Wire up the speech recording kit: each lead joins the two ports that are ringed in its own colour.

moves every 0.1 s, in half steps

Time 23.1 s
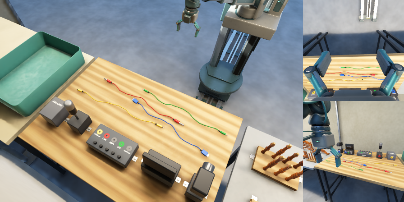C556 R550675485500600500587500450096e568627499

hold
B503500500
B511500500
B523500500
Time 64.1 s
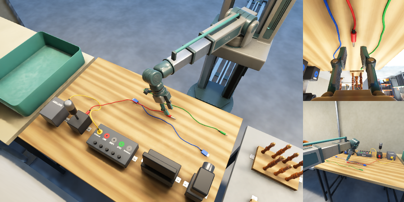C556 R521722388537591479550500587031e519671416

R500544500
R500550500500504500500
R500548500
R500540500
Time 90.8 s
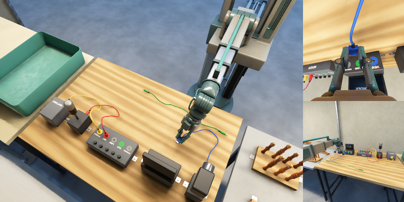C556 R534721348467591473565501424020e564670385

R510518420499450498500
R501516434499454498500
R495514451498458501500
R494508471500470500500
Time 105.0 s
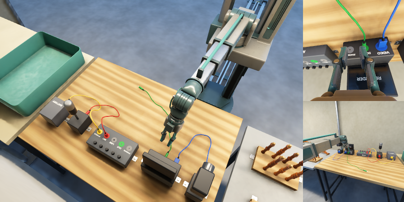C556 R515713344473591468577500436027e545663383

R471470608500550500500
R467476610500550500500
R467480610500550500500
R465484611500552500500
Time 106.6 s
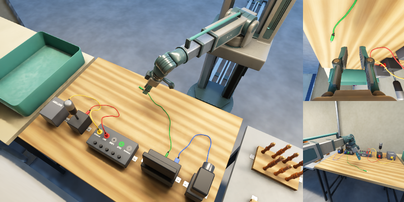C556 R491710416460591511473499404027e533661425

R462534601503550501500
R463542594502550499500
R472546576500548500500
R480546553500544500500
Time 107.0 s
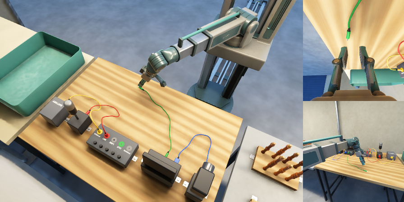C556 R485717431464591522447500415027e526666433

R489536531500536500500
R496524513500524500500
hold
hold
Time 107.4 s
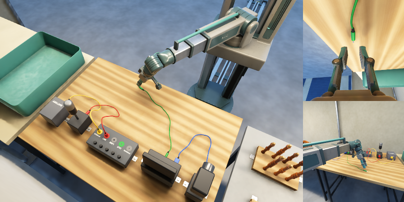C556 R484721435468591527434500425027e523670434

hold
R500500500
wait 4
R499500498
hold
hold
R499516498
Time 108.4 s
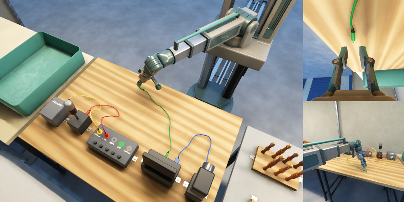C556 R484722435468591528434500425027e523670433

R500530500
R500546500500502500500
R500550500
R500548500
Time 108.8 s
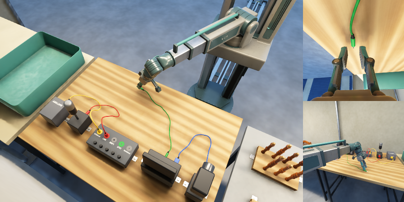C556 R484727435469591528433500426027e522676433

R500540500
R502528499
hold
R500504500
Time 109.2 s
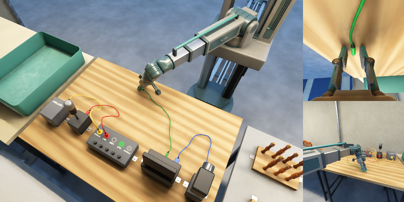C556 R484733435469591528433500426027e522680433

R500500500500500500473
hold
hold
hold
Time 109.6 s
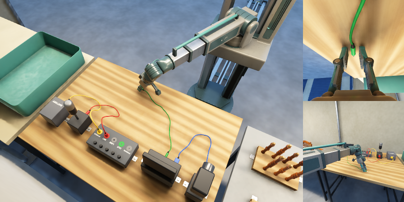C556 R484733435469591528433500426024e522680433

hold
hold
hold
hold
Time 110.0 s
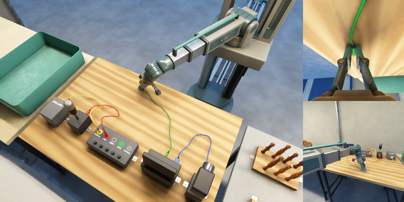C556 R484733435469591528433500426010e522680433

R500498500
R499490498494502497500
R500476496487506493500
R496454484476510488500
R492434468467514484500
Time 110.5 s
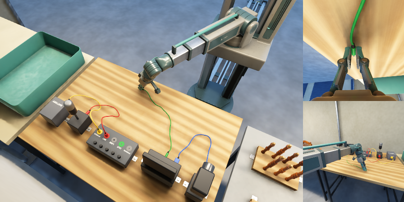C556 R484730434472593523431498428010e521676434

R487426448461516482500
R482428431460516480500
R478436419460516480500
R474444412459516478500
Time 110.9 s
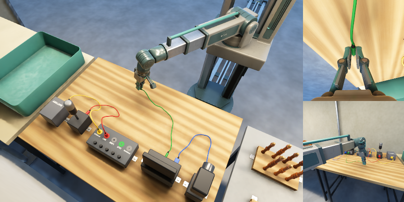C556 R481718424484599504424490436010e512664435

R473452406458516479500
R472458404458516479500
R472464399458516479500
R472468399458516479500
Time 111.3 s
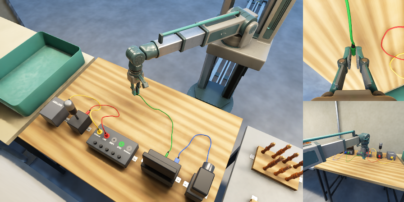C556 R477711409495598482417486446010e501657431

R471472398458516479500
R471476398458516479500
R470480396460518480500
R472484395460518480500
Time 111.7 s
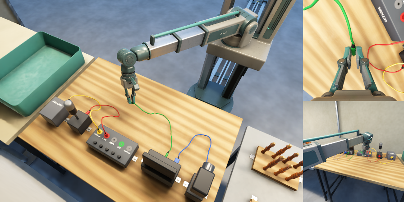C556 R472707392503592460411485457010e492657427

R472486395460518480500
R472488395458516479500
R472492395458516479500
R474494394458516479500
